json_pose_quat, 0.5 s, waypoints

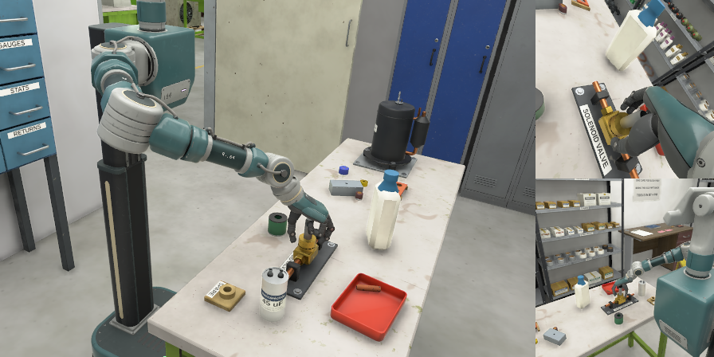R 591 -116 921, -2 1 -100, 81 58 -1, 53, tips 15 13 124, 23 81 125, 6 81 126, -10 41 65, -21 39 60. Base. Camera 854 -996 1525, -36 82 -44, 90 43 7
{"arm": {"position": [0.591, -0.116, 0.921], "rotation": [0.008, -0.457, -0.889, 0.000], "gripper": 0.053, "thumb": [0.015, 0.013, 0.124], "index": [0.023, 0.081, 0.125], "middle": [0.006, 0.081, 0.126], "ring": [-0.010, 0.041, 0.065], "little": [-0.021, 0.039, 0.060]}, "base": [0.000, 0.000, 0.000]}

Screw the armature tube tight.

{"arm": {"position": [0.592, -0.117, 0.922], "rotation": [0.006, -0.176, -0.984, 0.001], "index": [0.024, 0.081, 0.125], "little": [-0.021, 0.039, 0.059]}}
